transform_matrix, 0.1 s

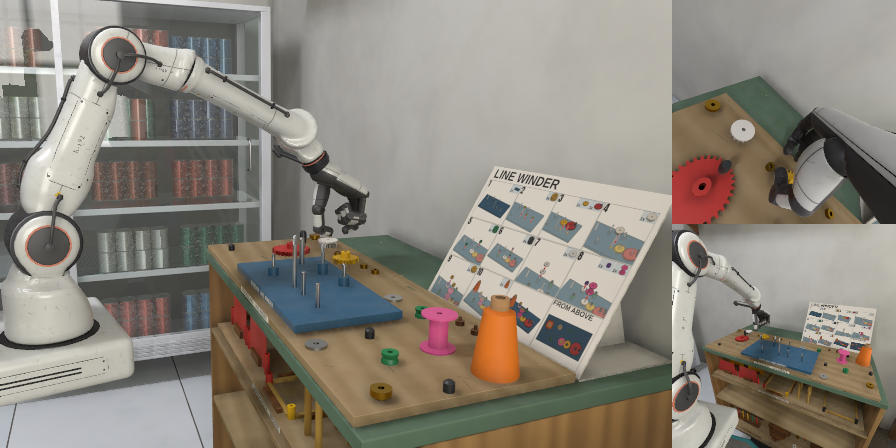R 719 20 66, -1 0 -100, 100 0 -1, 13, tips 25 42 155, 25 91 156, 9 61 105, -14 57 94, -30 56 85. Base. Camera -91 -1173 389, 55 81 -20, 83 -56 2
matrix: 0.000 1.000 -0.007 0.719 1.000 -0.001 -0.003 0.020 -0.003 -0.007 -1.000 0.066; gripper: 0.013; thumb: 0.025 0.042 0.155; index: 0.025 0.091 0.156; middle: 0.009 0.061 0.105; ring: -0.014 0.057 0.094; little: -0.030 0.056 0.085
base: 0.000 0.000 0.000

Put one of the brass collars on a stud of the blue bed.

matrix: 0.000 1.000 -0.006 0.724 1.000 0.000 -0.003 0.020 -0.003 -0.006 -1.000 0.054; index: 0.025 0.092 0.156; middle: 0.009 0.062 0.106
